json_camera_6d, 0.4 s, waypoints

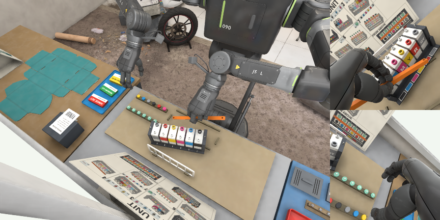R -123 -125 782, 8 56 83, -54 72 -43, 64, tips 15 7 124, 24 86 126, 7 87 126, -10 41 65, -21 39 60. L 117 23 718, 7 56 83, 64 -66 39, 2, tips 17 -38 123, 23 -53 125, 5 -57 126, -10 -43 56, -22 -42 51. Base. Camera 772, -8 -56 -83
{"right": {"position": [-0.123, -0.125, 0.782], "rotation": [0.835, 0.417, -0.358, -0.545, 0.718, -0.434], "gripper": 0.064, "thumb": [0.015, 0.007, 0.124], "index": [0.024, 0.086, 0.126], "middle": [0.007, 0.087, 0.126], "ring": [-0.010, 0.041, 0.065], "little": [-0.021, 0.039, 0.060]}, "left": {"position": [0.117, 0.023, 0.718], "rotation": [-0.766, -0.499, 0.406, 0.639, -0.663, 0.390], "gripper": 0.002, "thumb": [0.017, -0.038, 0.123], "index": [0.023, -0.053, 0.125], "middle": [0.005, -0.057, 0.126], "ring": [-0.010, -0.043, 0.056], "little": [-0.022, -0.042, 0.051]}, "base": [0.000, 0.000, 0.000]}

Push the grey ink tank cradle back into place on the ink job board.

{"right": {"position": [-0.121, -0.124, 0.782], "rotation": [0.835, 0.417, -0.358, -0.544, 0.718, -0.433], "gripper": 0.064, "thumb": [0.015, 0.007, 0.125], "index": [0.024, 0.086, 0.126], "middle": [0.007, 0.087, 0.126], "ring": [-0.010, 0.041, 0.066], "little": [-0.021, 0.039, 0.060]}, "left": {"position": [0.107, 0.025, 0.747], "rotation": [-0.838, -0.413, 0.357, 0.541, -0.720, 0.436], "gripper": 0.000, "thumb": [0.011, -0.045, 0.121], "index": [0.024, -0.054, 0.125], "middle": [0.006, -0.048, 0.121], "ring": [-0.011, -0.042, 0.056], "little": [-0.022, -0.042, 0.051]}, "base": [0.000, 0.000, 0.000]}
